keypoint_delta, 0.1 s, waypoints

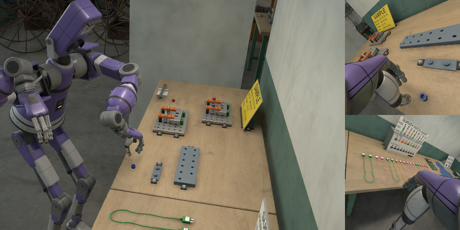R -403 636 988, 0 100 0, 64 0 -77, 96, tips 15 -12 123, 21 106 124, 4 106 125, -13 107 122. L -111 886 1248, 0 100 1, -77 0 -64, 29, tips 15 -25 124, 24 -69 125, 6 -68 125, -10 -40 66. Base. Camera 954, 3 48 88, 100 -7 0

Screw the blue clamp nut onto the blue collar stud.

R501500501t500500500 L494517483504499501498500494t500500500i500500500m500500500r500500500 B500500500
